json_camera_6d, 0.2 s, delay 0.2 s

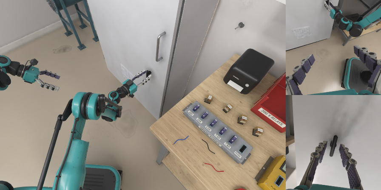R 20 -130 1076, 75 -58 34, -67 -63 39, 41. L -462 -66 918, 76 30 57, 35 56 -75, 116. Camera 1577, -1 -51 -86
{"right": {"position": [0.020, -0.130, 1.076], "rotation": [0.013, 0.517, 0.856, -0.666, -0.634, 0.393], "gripper": 0.041}, "left": {"position": [-0.462, -0.066, 0.918], "rotation": [0.547, -0.773, -0.321, 0.346, 0.557, -0.755], "gripper": 0.116}}

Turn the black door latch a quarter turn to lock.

{"right": {"position": [0.020, -0.130, 1.076], "rotation": [0.013, 0.517, 0.856, -0.667, -0.633, 0.393], "gripper": 0.001}, "left": {"position": [-0.462, -0.066, 0.918], "rotation": [0.547, -0.773, -0.321, 0.346, 0.558, -0.754], "gripper": 0.116}}
